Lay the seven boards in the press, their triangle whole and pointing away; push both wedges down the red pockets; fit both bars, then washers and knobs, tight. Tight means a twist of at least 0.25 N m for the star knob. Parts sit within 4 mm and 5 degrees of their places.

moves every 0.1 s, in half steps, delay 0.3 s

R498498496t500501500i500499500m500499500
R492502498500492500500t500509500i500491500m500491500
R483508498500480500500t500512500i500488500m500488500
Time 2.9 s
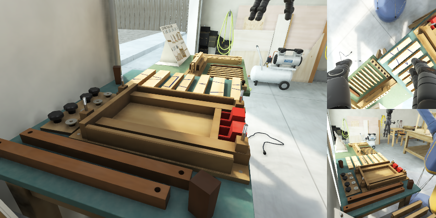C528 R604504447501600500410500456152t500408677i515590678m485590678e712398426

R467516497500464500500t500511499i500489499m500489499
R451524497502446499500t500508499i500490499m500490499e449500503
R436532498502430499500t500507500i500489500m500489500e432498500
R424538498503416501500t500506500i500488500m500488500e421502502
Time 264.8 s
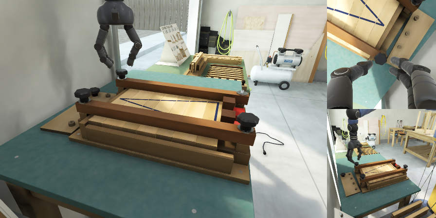C528 R464539411500600500402500480045t500466677i515533679m485533678e565412428

R469510505500410500500
R470510503503408501500
R470512503503408501500e458488461
R471510505501410502500e457490458
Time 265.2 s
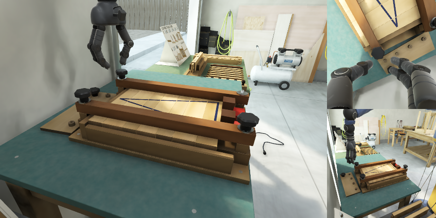C528 R458540412501600499430500428045t500466677i515533679m485533678e559409423

R471510505501412502500e459494458
R471514505501412502500e456498453
R469512505501408502500
R471510505501410502500
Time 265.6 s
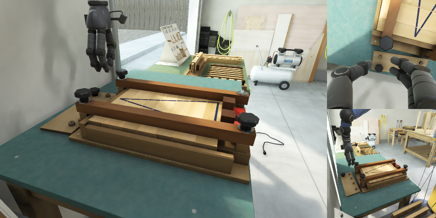C528 R451543414501600500494500400045t500466677i515533679m485533678e550405415

R471510505501410502500
R472510506501412502500
R473512505501418502500e469530464
R477516503501424502500e479552477
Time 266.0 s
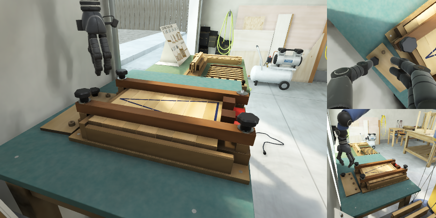C528 R444547416501600499560499420045t500466677i515533679m485533678e542403405

R481524503503440501500e482566483
R488530502503454501500e486568483
R491528500501470502500e489562488
R496526497501484502500e492554489
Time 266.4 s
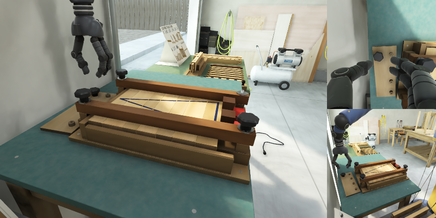C528 R438550417501600499596499472045t500466677i515533679m485533678e536407398

R500522496501494502500e490546490
R501514497e493540490
R504506498
hold
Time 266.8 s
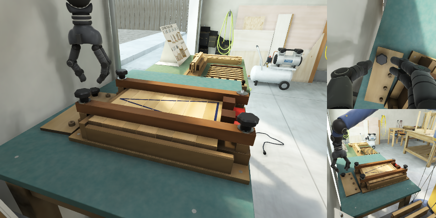C528 R435557418500600500600500497045t500466677i515533679m485533678e534418397

hold
hold
hold
R501504497
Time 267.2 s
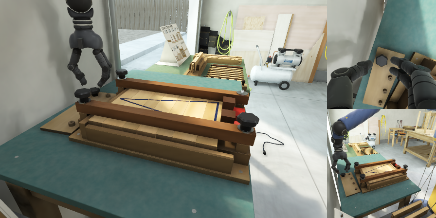C528 R435560418500600500600500498045t500466677i515533679m485533678e535421397

R501514497501500497500e484544475
R501522497e487556473
R500528496e491558475
R502524499e490550478
R504518495e492544481
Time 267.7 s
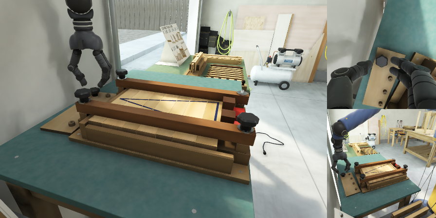C528 R435561418500600500600500498045t500466677i515533679m485533678e534424396

R503506496
R504500498
hold
hold
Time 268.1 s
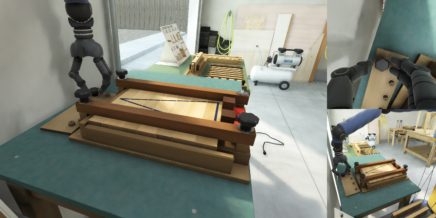C528 R435567418501600500600499498045t500466677i515533679m485533678e534431394

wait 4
R505496497
hold
hold
hold
